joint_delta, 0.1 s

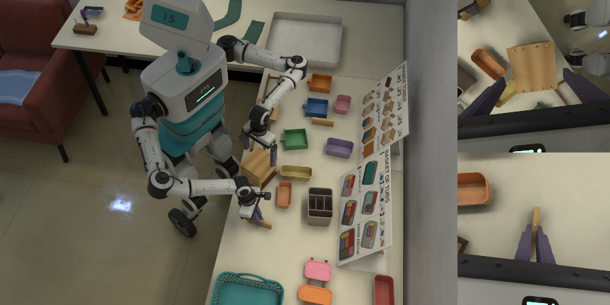R joints 86 34 -107 88 -103 59 -143, 558 -154 831, 24 10 -97, 38 -93 0, 10. L joints 90 20 -87 103 91 -93 -5, 402 31 966, 0 0 -100, -100 -2 0, 128. Torso joints 382. Base. Camera 1094 -760 2470, -43 39 -81, 73 68 -7

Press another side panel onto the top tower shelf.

R503500501501502503500490 L524575518536530480399460 T497 B500500500
